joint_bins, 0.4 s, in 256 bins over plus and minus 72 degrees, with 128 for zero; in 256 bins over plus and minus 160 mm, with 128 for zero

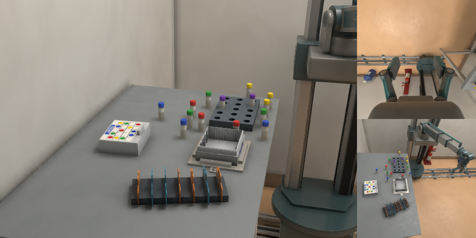R joints -15 103 124 148 0 -103 15, 738 188 220, 0 0 -100, 0 -100 0, 77. Torso joints 642. Base. Camera 1866 -237 635, -88 -22 -41, -24 97 0

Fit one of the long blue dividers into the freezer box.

142 126 129 129 128 133 110 58 128 128 128 128
